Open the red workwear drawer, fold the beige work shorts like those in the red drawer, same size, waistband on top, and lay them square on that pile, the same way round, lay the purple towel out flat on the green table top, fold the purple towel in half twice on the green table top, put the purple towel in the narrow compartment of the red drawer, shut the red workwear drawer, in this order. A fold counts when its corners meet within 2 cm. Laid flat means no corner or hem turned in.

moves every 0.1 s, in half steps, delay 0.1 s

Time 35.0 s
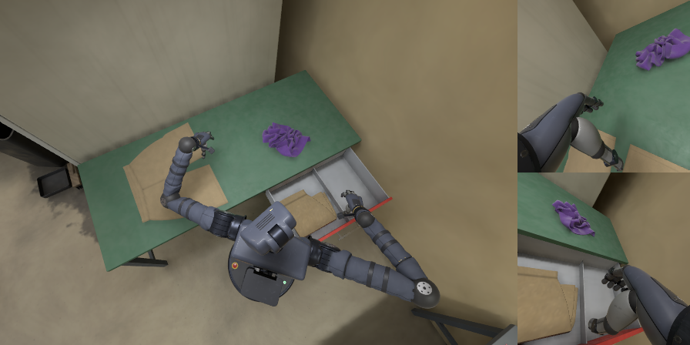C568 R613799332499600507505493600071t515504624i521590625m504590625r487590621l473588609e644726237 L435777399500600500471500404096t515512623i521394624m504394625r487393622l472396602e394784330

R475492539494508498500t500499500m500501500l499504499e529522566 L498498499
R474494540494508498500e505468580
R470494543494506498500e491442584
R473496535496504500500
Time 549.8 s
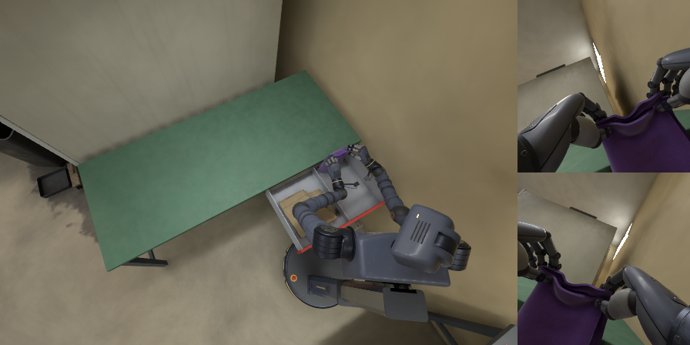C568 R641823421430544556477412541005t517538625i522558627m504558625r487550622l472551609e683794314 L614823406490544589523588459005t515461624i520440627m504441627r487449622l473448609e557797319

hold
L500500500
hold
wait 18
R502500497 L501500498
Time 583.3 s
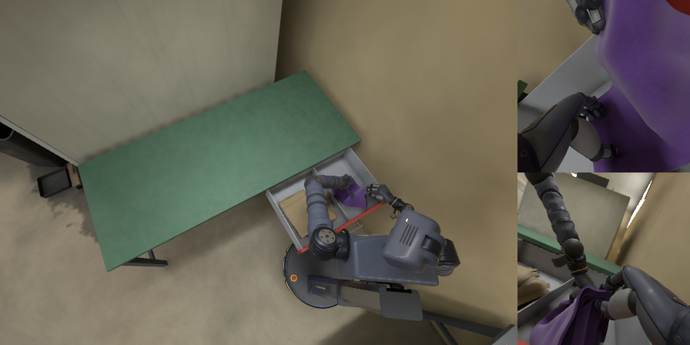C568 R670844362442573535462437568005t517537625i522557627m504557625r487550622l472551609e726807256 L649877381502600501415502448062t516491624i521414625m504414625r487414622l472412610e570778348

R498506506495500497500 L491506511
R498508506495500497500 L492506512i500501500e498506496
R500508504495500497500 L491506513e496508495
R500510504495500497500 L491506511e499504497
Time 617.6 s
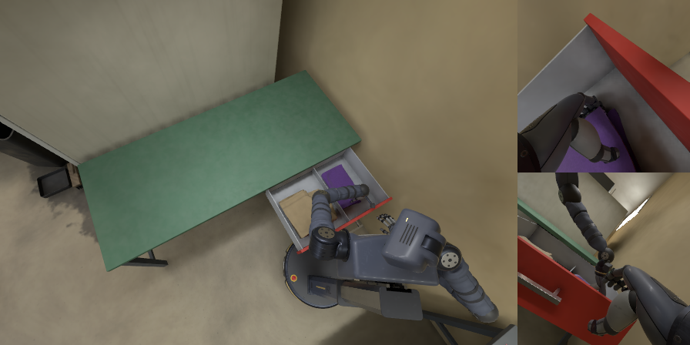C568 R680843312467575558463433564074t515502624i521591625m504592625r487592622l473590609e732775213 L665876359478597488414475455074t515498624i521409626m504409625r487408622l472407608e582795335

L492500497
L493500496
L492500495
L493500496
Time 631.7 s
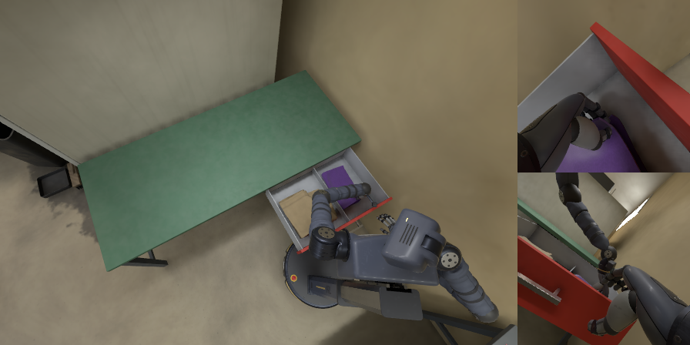C568 R680843312467575558463433564074t515502624i521591625m504592625r487592622l473590609e732775213 L667872360478597488414475455007t516462623i521442625m504439625r487443622l472443610e583794335

L500498500
hold
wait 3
L498498499
L498494499
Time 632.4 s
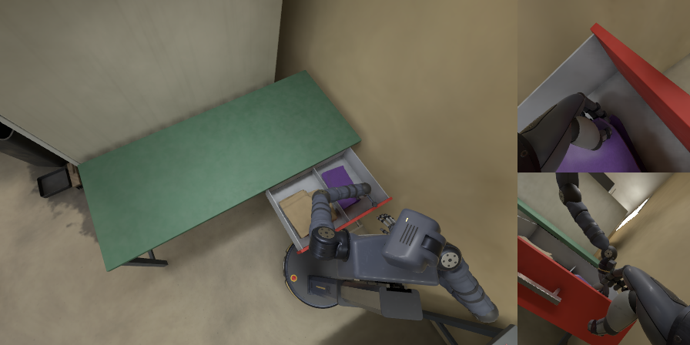C568 R680843312467575558463433564074t515502624i521591625m504592625r487592622l473590609e732775213 L667872360478597488414475455007t516462623i521442625m504439625r487443622l472443610e583794335

L496492500
L496490500
L494488498
L494488498
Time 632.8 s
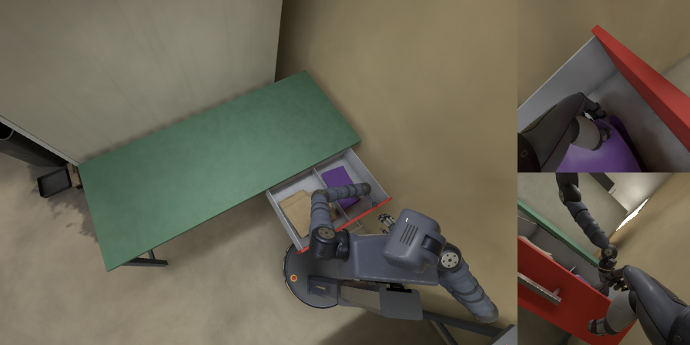C568 R680843312467575558463433564074t515502624i521591625m504592625r487592622l473590609e732775213 L666870359478597489414475455007t516462623i521442625m504439625r487443622l472443610e581794336

L494488501
L496486500
L496486500
L496490500
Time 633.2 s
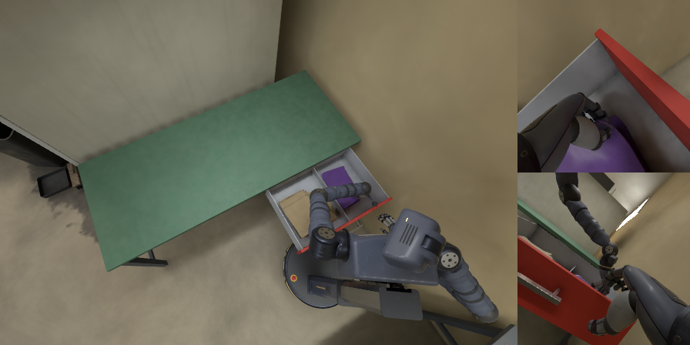C568 R680843312467575558463433564074t515502624i521591625m504592625r487592622l473590609e732775213 L665868359478597488414475455007t516462623i521442625m504439625r487443622l472443610e579793337

L496492500
L496494500
hold
L500498500
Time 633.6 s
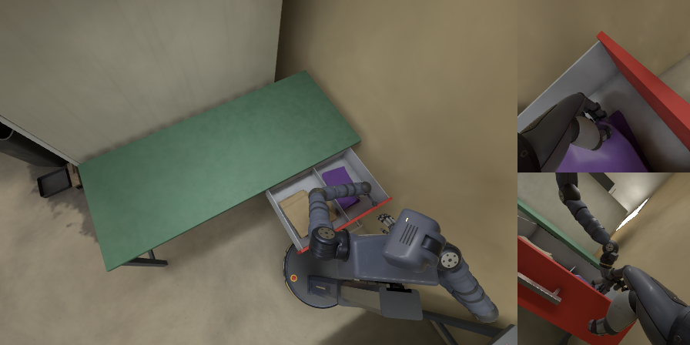C568 R680843312467575558463433564074t515502624i521591625m504592625r487592622l473590609e732775213 L664866359478597489414475455007t516462623i521442625m504439625r487444622l472443610e578793337

hold
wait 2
L500502500
L501504498
L502506497
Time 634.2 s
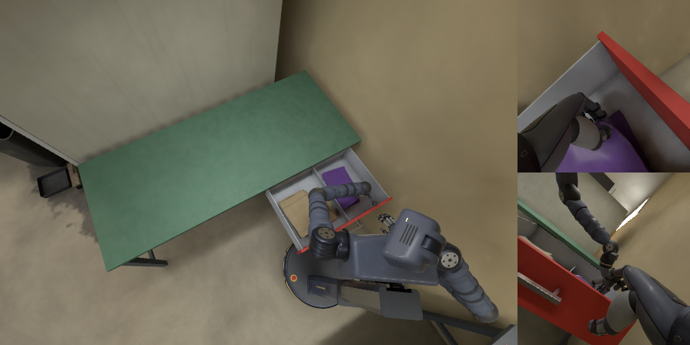C568 R680843312467575558463433564074t515502624i521591625m504592625r487592622l473590609e732775213 L664866359478597488414475455007t516462623i521442625m504439625r487444622l472443610e578793337

L502506497
L502510497
L502512497
L503514495
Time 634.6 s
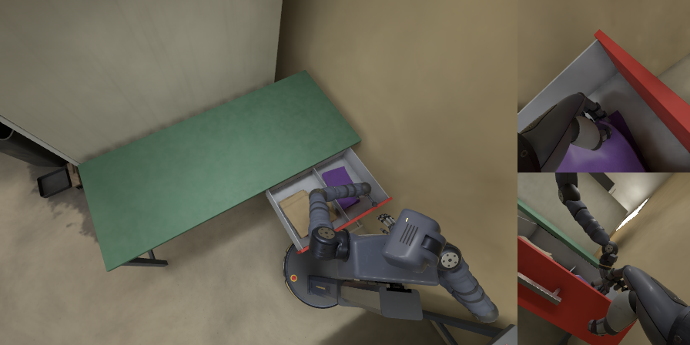C568 R680843312467575558463433564074t515502624i521591625m504592625r487592622l473590609e732775213 L665868358478597488414475455007t516462623i521442625m504439625r487444622l472443610e579794336

L503514495
L505514496
L505514496
L505514496
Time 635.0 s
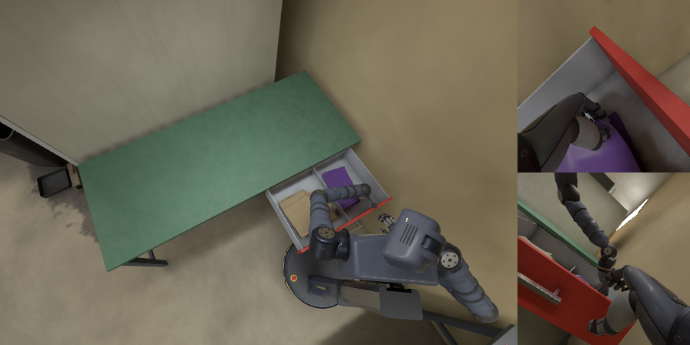C568 R680843312467575558463433564074t515502624i521591625m504592625r487592622l473590609e732775213 L666871358478597488414475455007t516462623i521442625m504439625r487444622l472443610e581795335

L505514496
L504514498
L504514498
L505514496
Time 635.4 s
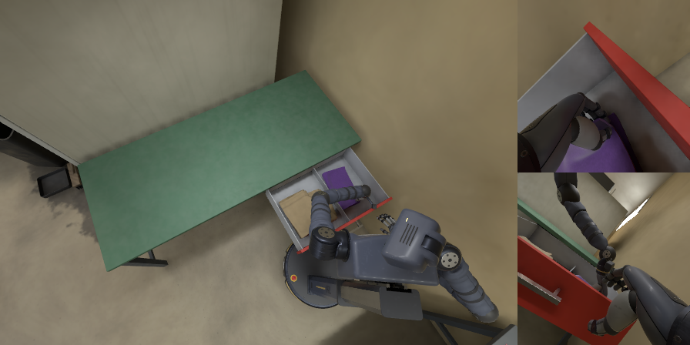C568 R680843312467575558463433564074t515502624i521591625m504592625r487592622l473590609e732775213 L667875357478597488414475455007t516462623i521442625m504439625r487444622l472443610e583796333

L505514496
L505512496
L504510498
L503506499
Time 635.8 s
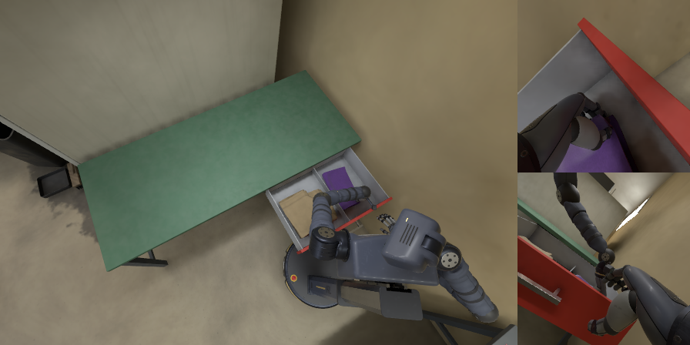C568 R680843312467575558463433564074t515502624i521591625m504592625r487592622l473590609e732775213 L668877356478597488414475455007t516462623i521442625m504439625r487444622l472443610e585797332

hold
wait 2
L500498500
L500496500
L500492500
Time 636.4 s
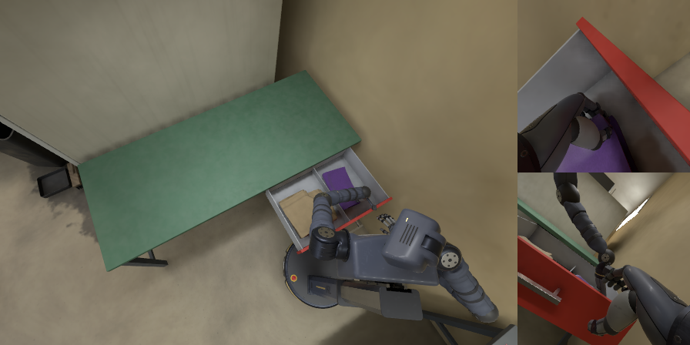C568 R680843312467575558463433564074t515502624i521591625m504592625r487592622l473590609e732775213 L668877356478597488414475455007t516462623i521442625m504439625r487444622l472443610e585797332

L500488500e493492510
L498486499e491492511
L497486501e491494506
L496486500501500498500e490496505
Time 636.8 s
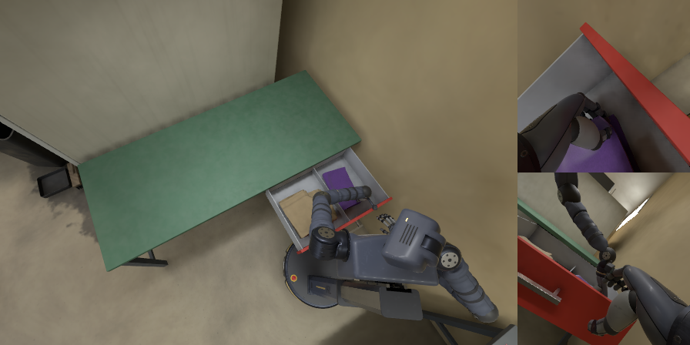C568 R680843312467575558463433564074t515502624i521591625m504592625r487592622l473590609e732775213 L668874356478597489414475455007t516462623i521442625m504439625r487444622l472443610e584795333

L497484498
L497486498
L497486498
L497486498
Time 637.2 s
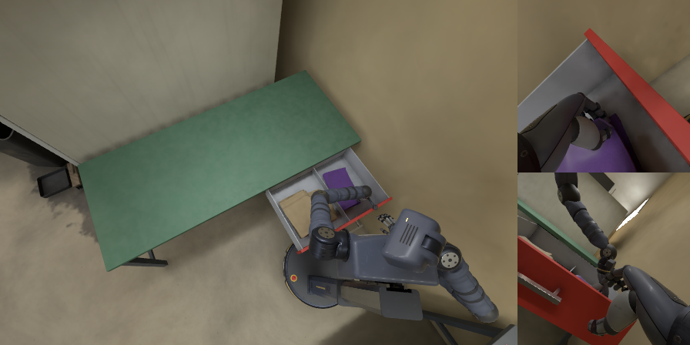C568 R680843312467575558463433564074t515502624i521591625m504592625r487592622l473590609e732775213 L667871356479597489414476455007t516462623i521442625m504439625r487444622l472443610e581795335

L495486497
L493486496
L492488495
L492490495
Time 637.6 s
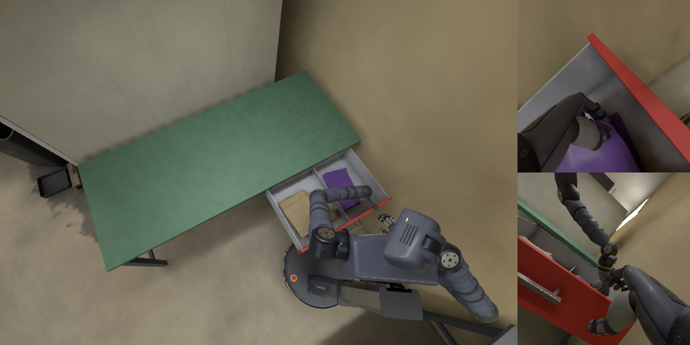C568 R680843312467575558463433564074t515502624i521591625m504592625r487592622l473590609e732775213 L666868355479597489414476455007t516462623i521442625m504439625r487444622l472443610e579794336

L491492496
L493494496
L497496498
L497498498
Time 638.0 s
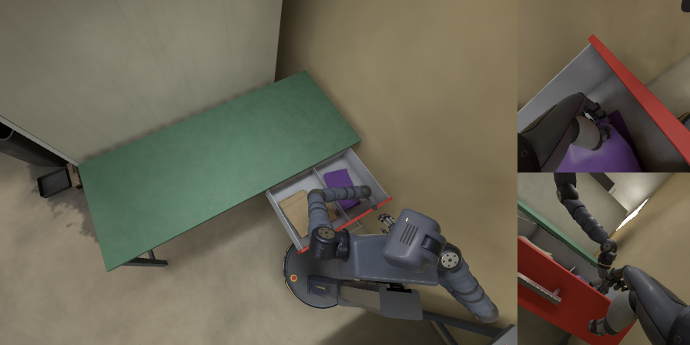C568 R680843312467575558463433564074t515502624i521591625m504592625r487592622l473590609e732775213 L664867354479597489414476455007t516462623i521442625m504439625r487444622l472443610e577794336

hold
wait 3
L501502498
L501504498
L501508498
